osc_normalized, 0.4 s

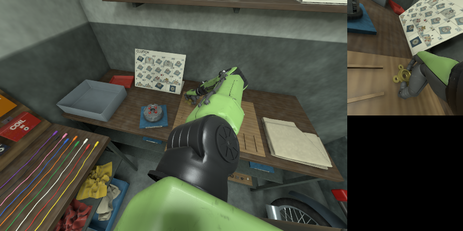R 228 -717 10, 0 1 -100, 91 -41 0, 24, tips 17 20 107, 17 73 108, 7 45 63, -10 43 56. Base. Head -66 52. Camera 80 -69 671, 25 -56 -79, -91 -41 0

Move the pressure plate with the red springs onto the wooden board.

[0.000, 0.000, 0.000, 0.000, 0.000, 0.000, 0.35, -0.003, -0.027, 0.007, 0.000, 0.032, 0.001, 0.000, -0.003, 0.035, 0.000, -0.010, 0.032, 0.000, 0.000, 0.000, 0.000, 0.000]
